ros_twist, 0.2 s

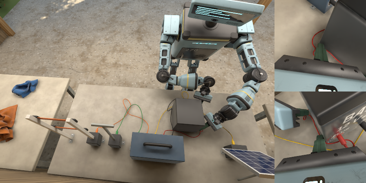R 546 -2 55, 68 -19 -71, -30 -95 -3, 0. L 690 1 41, 35 -61 -71, -87 -49 -1, 0. Base. Camera 981 -383 997, -50 -6 -86, -9 100 -2

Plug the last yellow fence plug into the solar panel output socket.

right_twist: {linear: {x: -0.005, y: -0.022, z: 0.002}, angular: {x: 0.00, y: 0.00, z: 0.00}}
right_gripper: {position: 0.000}
left_twist: {linear: {x: -0.003, y: -0.021, z: 0.001}, angular: {x: 0.00, y: 0.00, z: 0.00}}
left_gripper: {position: 0.000}
cmd_vel: {linear: {x: 0.000, y: 0.000}, angular: {z: 0.00}}
